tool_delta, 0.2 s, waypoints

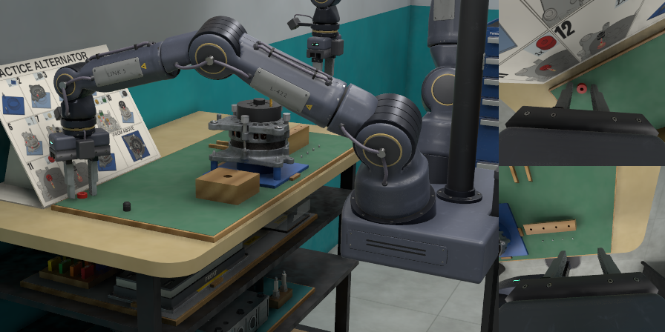R 185 383 2031, -1 100 0, 46 0 89, 60. L -334 521 1596, 0 100 0, 87 0 49, 34. Base. Camera 547, 0 28 96, 100 -1 0

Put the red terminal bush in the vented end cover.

R500500500 L500500500500500500466 B500500500
